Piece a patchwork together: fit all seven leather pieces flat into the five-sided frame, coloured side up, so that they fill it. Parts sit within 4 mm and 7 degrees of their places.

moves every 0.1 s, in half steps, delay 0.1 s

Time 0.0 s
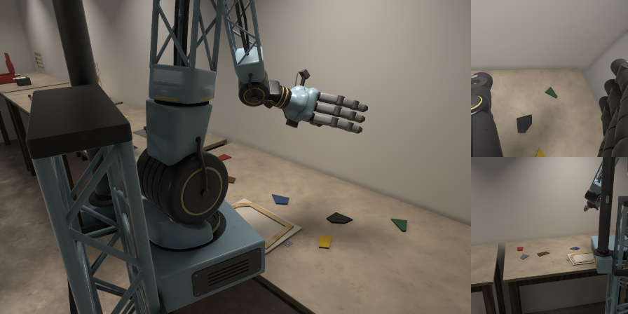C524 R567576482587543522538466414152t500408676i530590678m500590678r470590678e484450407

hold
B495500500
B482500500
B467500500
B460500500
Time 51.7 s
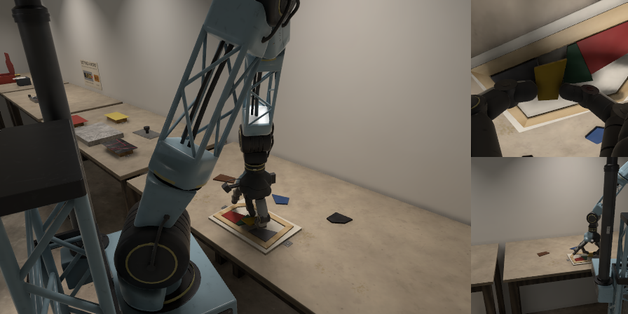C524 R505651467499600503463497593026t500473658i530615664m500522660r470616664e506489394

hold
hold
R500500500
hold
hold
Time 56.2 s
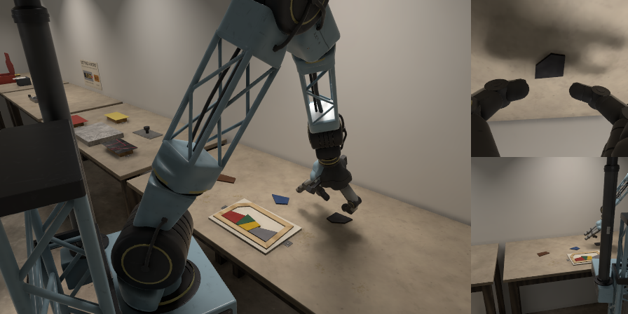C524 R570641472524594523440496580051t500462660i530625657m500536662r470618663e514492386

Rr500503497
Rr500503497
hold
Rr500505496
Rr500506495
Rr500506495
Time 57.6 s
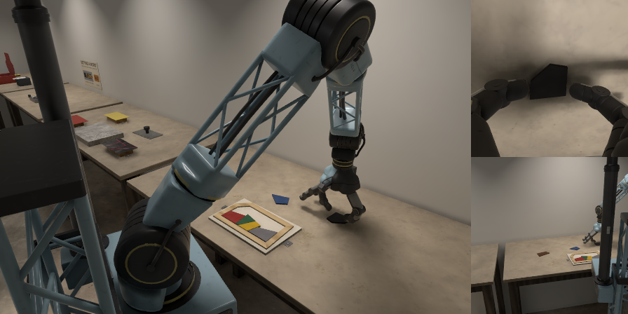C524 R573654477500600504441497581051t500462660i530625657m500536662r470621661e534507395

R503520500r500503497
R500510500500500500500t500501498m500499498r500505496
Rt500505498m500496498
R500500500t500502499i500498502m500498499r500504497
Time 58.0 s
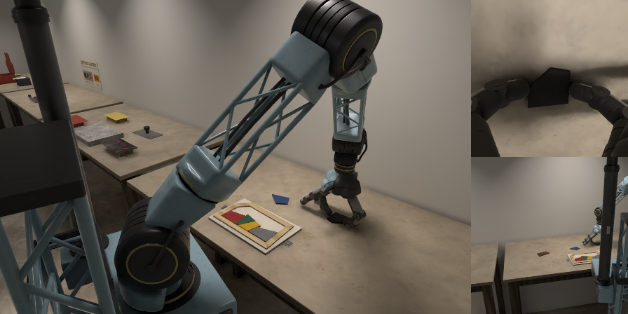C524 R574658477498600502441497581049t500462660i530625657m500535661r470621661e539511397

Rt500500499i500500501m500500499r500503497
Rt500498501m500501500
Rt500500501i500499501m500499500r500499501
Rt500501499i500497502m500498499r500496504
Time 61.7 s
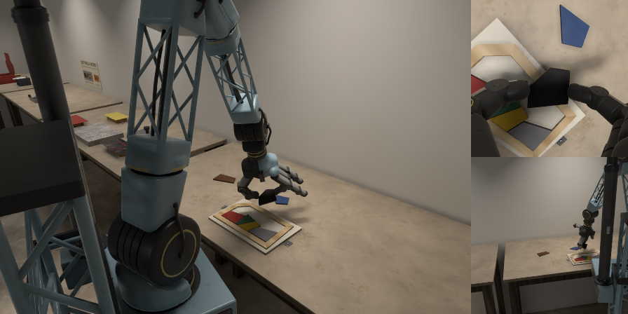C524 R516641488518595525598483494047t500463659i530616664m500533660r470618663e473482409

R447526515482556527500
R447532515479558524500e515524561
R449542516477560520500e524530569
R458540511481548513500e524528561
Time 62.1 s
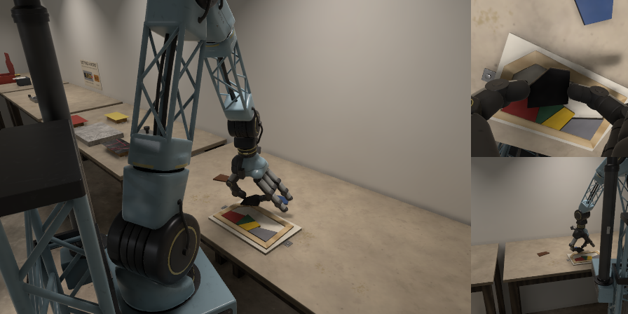C524 R504646490508599508589497454047t500463659i530616664m500533660r470618663e474485420

R475528507489528506500e518518540
R489514501495512503500e511510518
R497506500499504502500
hold
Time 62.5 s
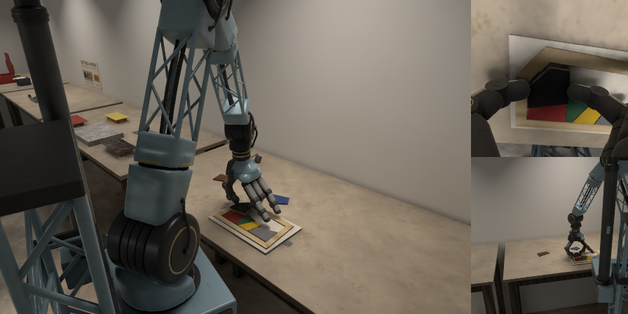C524 R498653491503600497575496434047t500463659i530616664m500533660r470618663e478489429

R500498500
hold
hold
R501502498503500500500
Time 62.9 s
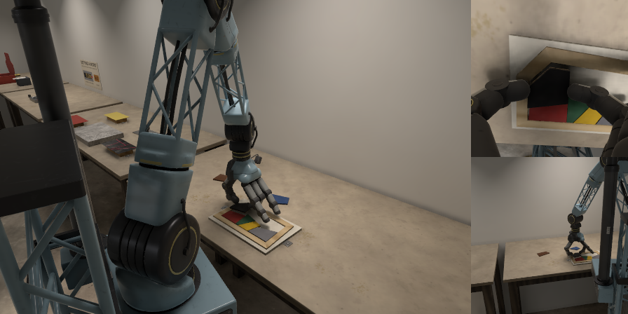C524 R498653492502600497575496434047t500463659i530616664m500533660r470618663e478489429

R503504497
R501508498
R500510500
R500510500
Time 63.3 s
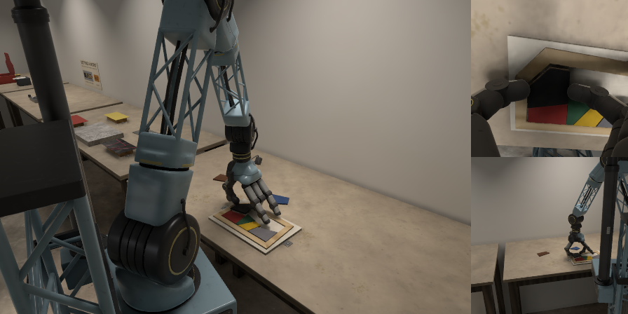C524 R498654491502600498575497434047t500463659i530616664m500533660r470618663e478490429

R501508498t500501500m500499500
R501502498r500501500
R500498500t500500501m500501500r500501500
Rt500499500
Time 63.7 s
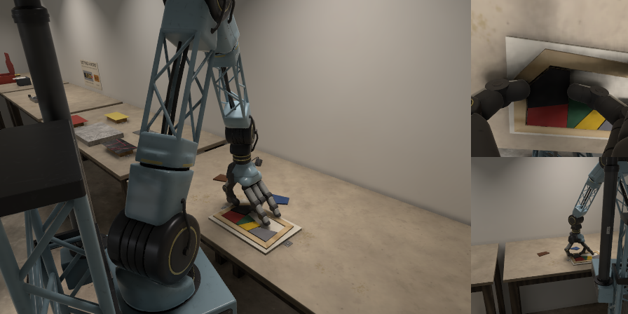C524 R498655491502600499575497434047t500463659i530616664m500533660r470617663e479490430

R500498500t500499501m500502500
Rt500499501i500504497m500502502r500502498
Ri500506495m500502502r500504496
Ri500507494r500505495
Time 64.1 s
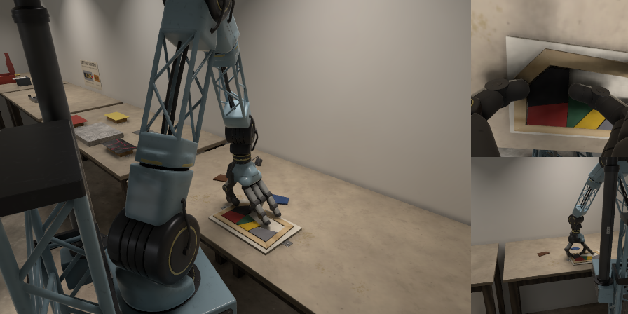C524 R498655491502600498575497434050t500462660i530618663m500535661r470618663e478490430

Rr500505496
R500498500
R500490500501500498500r500505496
R499478502505500497500r500504497
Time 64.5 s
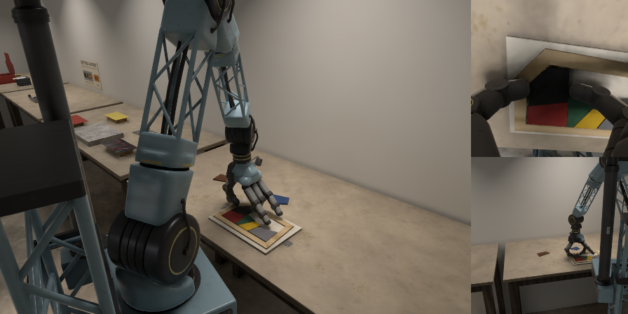C524 R498655491502600499575497434050t500462660i530623658m500536662r470621660e478490430

R495454506517492493500i500501499
R491436516526478488500t500501497m500498498r500502498
R483432544534454479500t500502499i500499501m500497499r500500499
R475444571534430474500t500501498i500501499m500499498r500502498
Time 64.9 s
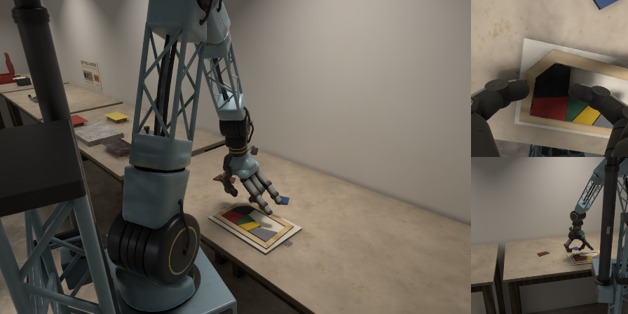C524 R497645494508599513581501442049t500463659i530624657m500535661r470623659e473485420

R467468593521414473500m500500499r500504496
R467486599507408474500i500501499r500503497
R466500603498408475500r500505496
R466504603495408475500r500503497
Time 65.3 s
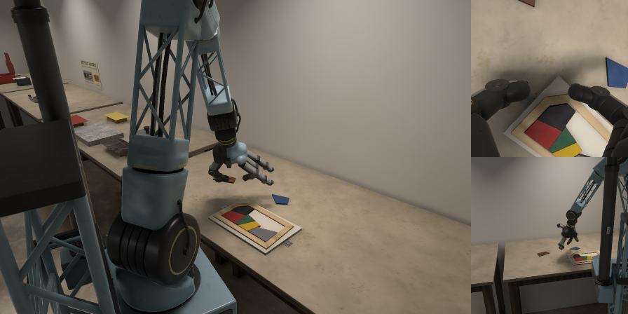C524 R491638513511594531599488499047t500463658i530625657m500534660r470621661e470484417

R467510601493408475500r500505496e550534565
R470516601493408475500e559540570
R470518598495412475500r500503497e551542566
R472514590501420474500e536538556
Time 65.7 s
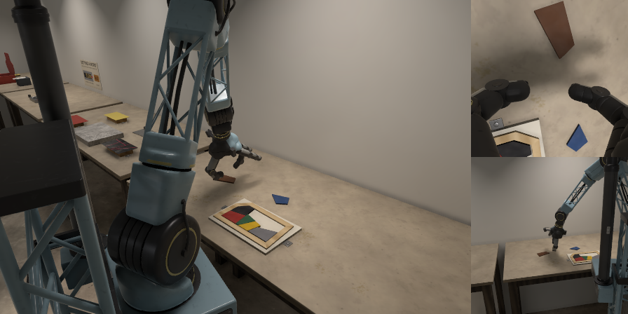C524 R483641534508594532575473561048t500463658i530625657m500534660r470625657e480490430

R479508564504444480500
R490504536505468488500
R497500513504486495500
R500500503
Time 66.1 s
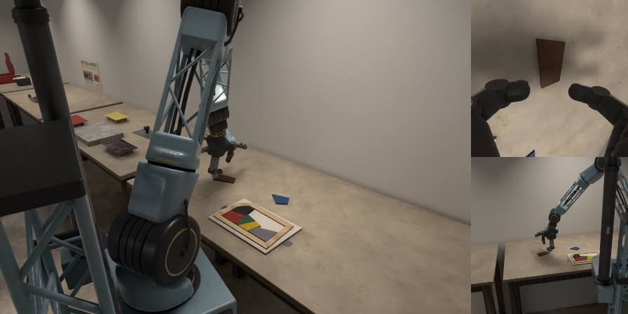C524 R479642546507593536545464582048t500463658i530625657m500534660r470625657e484496439

hold
hold
R503508505493502502500
R504520514482502503500
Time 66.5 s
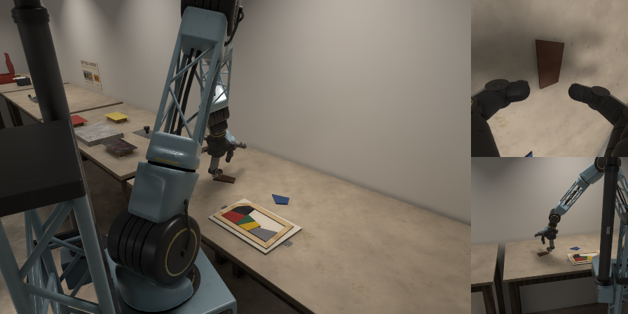C524 R479642546506593537544464582048t500463658i530625657m500534660r470625657e484496439

R506538524469502505500
R505548528462500507500
R506550529461502508500
R505548525468502506500
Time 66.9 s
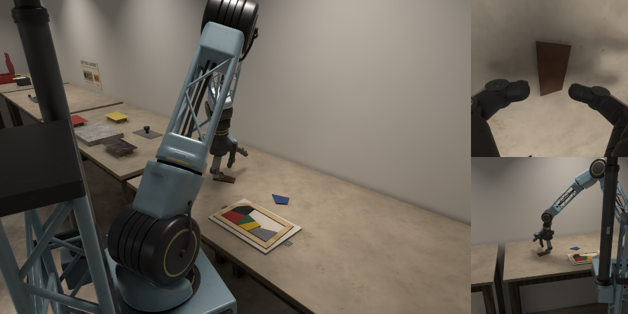C524 R480650551503599515546485588048t500463658i530625657m500534660r470625656e493506450

R501538514480500504500
R500528506492500501500
R500514500
R500508500500500500500t500501500m500498500
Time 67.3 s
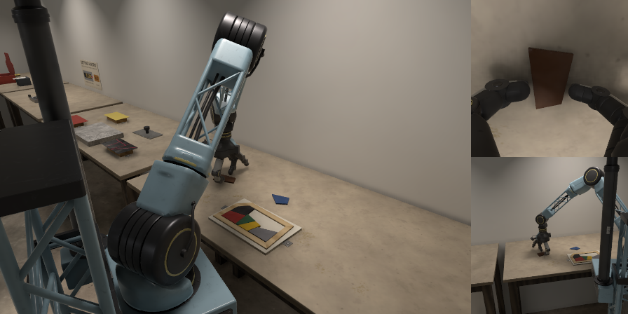C524 R481658553501600502547498588048t500463658i530625657m500534660r470625656e498518461

R501504498t500504500m500495500
hold
Rm500495500
Rt500504500m500496500
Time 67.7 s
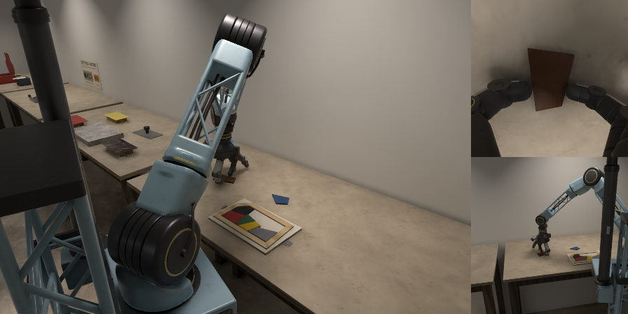C524 R481659553501600502547498588040t500466658i530625657m500530660r470625656e498518462

Rt500502500i500499501m500499500r500499501
Ri500496504r500495504
R500500500i500495505m500498499r500494505
Rt500502500i500494505r500494505
Ri500498502r500495504
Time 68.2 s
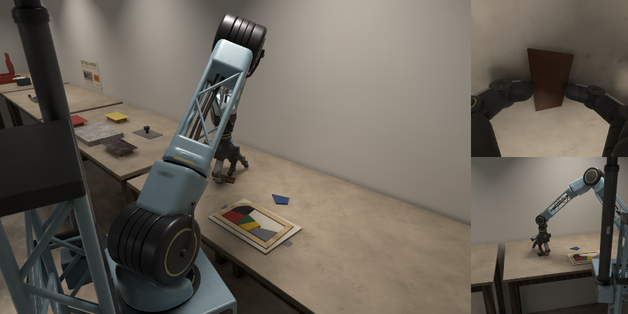C524 R481659553501600502547497588038t500467658i530622659m500529660r470621660e498518461

Ri500499500
Rt500502499i500499501
Ri500498501
R500498500i500497502r500499501
R500488500503500500500i500499501
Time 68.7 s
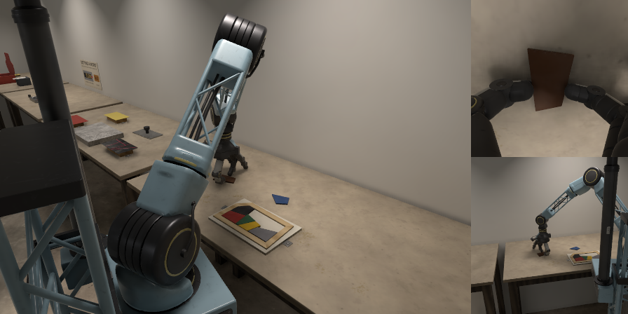C524 R481659553501600502547498588038t500468658i530618663m500529660r470616664e498518462

R500474497507500498500i500499501
R502450491521496494500e491448450
R503432484533488492500i500501499e480424419
R510428464540470487500i500500499e472412401
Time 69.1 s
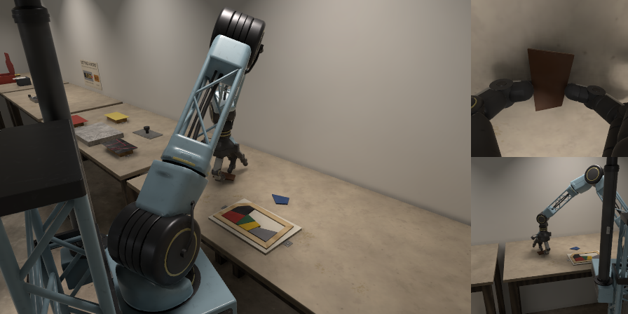C524 R481654553503600509546491589038t500468658i530616664m500530660r470616664e497513457

R516440448540454482500
R524460433525438477500
R530480420507424471500
R534496416495418469500
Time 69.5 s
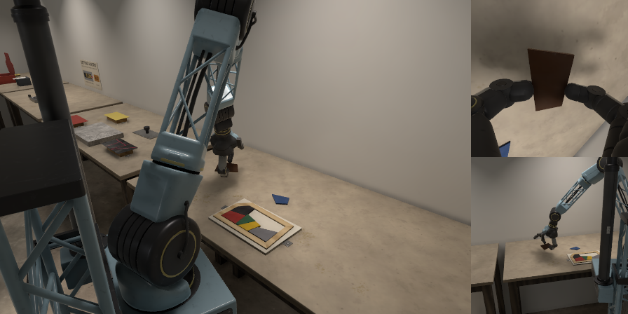C524 R484641544507593535515464592038t500468658i530616664m500530660r470616664e492497436

R533500417491420468500
R533500420489424470500
R529500424488426471500e540494439
R532500424490426472500
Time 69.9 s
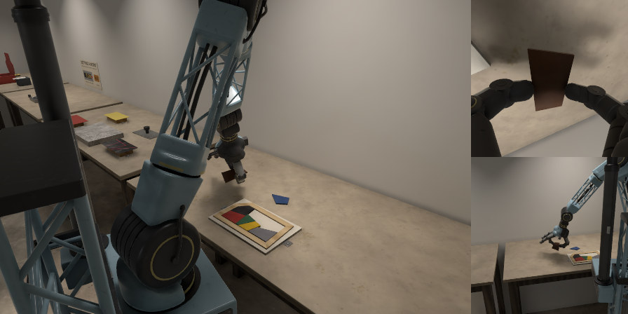C524 R491640527507593536454471584038t500468658i530616664m500530660r470616664e497492423

R530500426488428474500
R528500426488428474500
R528502429487430473500
R528502429487430475500
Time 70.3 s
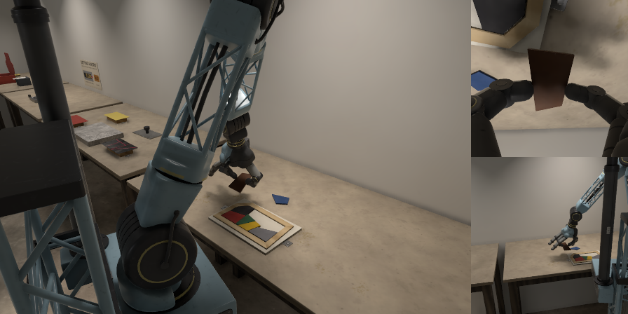C524 R497640511508594533414489549038t500468658i530616664m500530660r470616664e504491410

R527502430486432477500
R529508433482436481500e556516445
R526514443477440490500e586538456
R524522452471446496500e604556469
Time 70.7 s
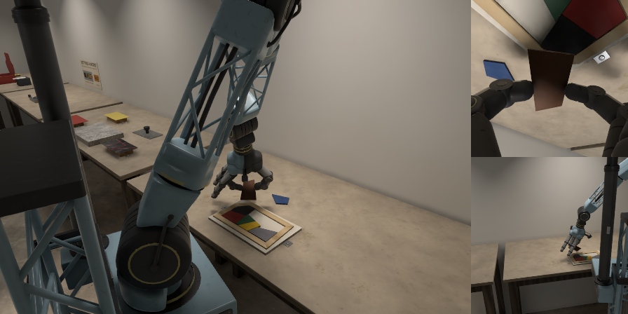C524 R503641497508596528400508502038t500468658i530616664m500530660r470616664e511491398

R522526453469448499500
R519534451469446502500
R522542450469444508500
R520542459475456507500
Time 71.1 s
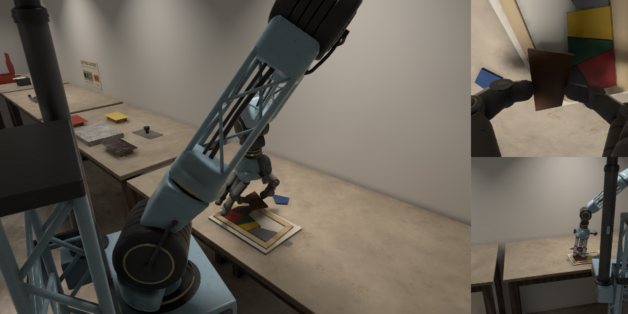C524 R507646486502599511408506462038t500468658i530616664m500530660r470616664e531503393

R511532475485472505500
R502516489493488502500
hold
hold
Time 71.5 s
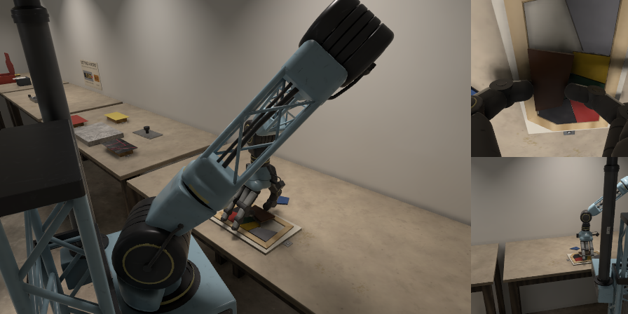C524 R510653480497600499419497441038t500468658i530616664m500530660r470616664e542513393

hold
R500502500
hold
R498504499502498501500
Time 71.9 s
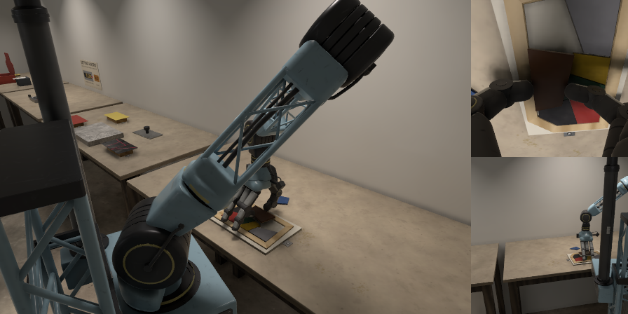C524 R510653480497600499419497441038t500468658i530616664m500530660r470616664e542513393

R498506499
R500510500502500501500
R500510503
R499508502i500500501m500498499
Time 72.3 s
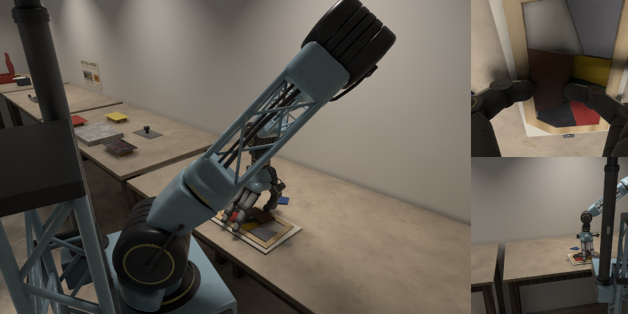C524 R510654480497600499419497441038t500468658i530616664m500530660r470616664e543514393

Rt500501500i500500501m500499500
Rt500499500i500499500m500501500
R501500498i500500499
Rt500498500i500500499m500502500
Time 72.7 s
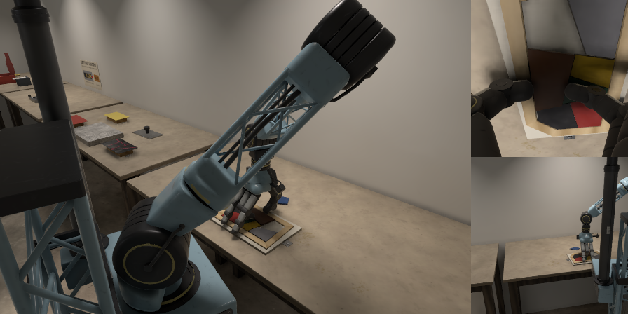C524 R510655480496600499419497441039t500468658i530616664m500530660r470616664e543515394

Rt500498500i500505496m500502500r500504497
Ri500506496r500507495
Ri500507495r500507494
Rr500504496
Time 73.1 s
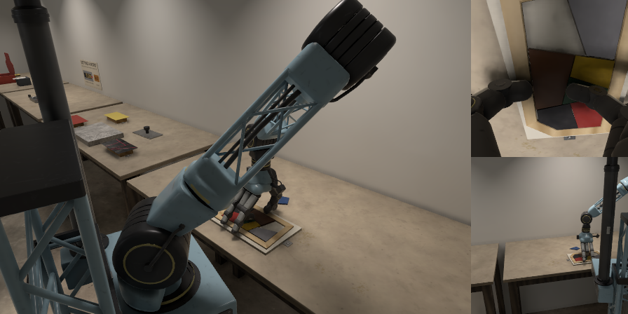C524 R510655480496600499419497441042t500466658i530619661m500532660r470620661e543515394

Ri500503498r500504497
Rr500503497
Rr500504496
hold
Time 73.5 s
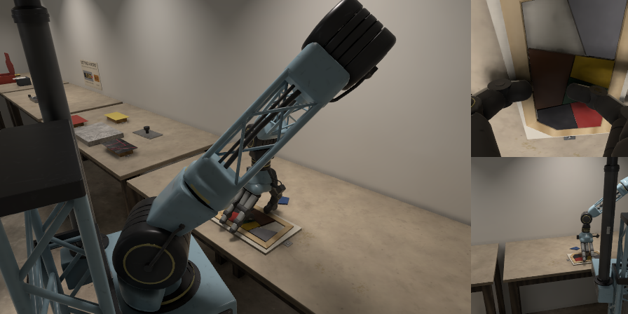C524 R510655480496600499419497441043t500466658i530625657m500532660r470623659e543515394

R500498500
R500490500
R500476500504500498500
R500452500514506491500
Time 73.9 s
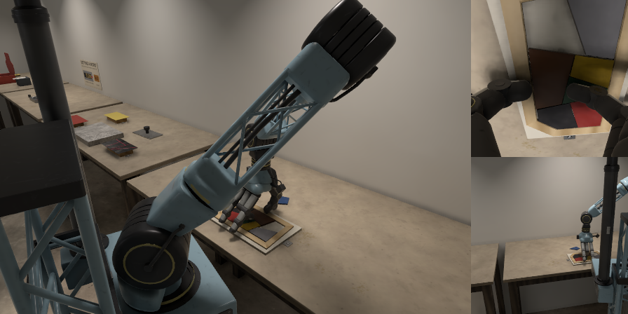C524 R510655480496600499419497441043t500466658i530625657m500532660r470625657e543514393

R502436501523514486500t500499500m500501500e425428445
R500444503523520489500t500497500m500503500e429436451
R505466504519524493500e452462464
R508480507517524496500e461470474
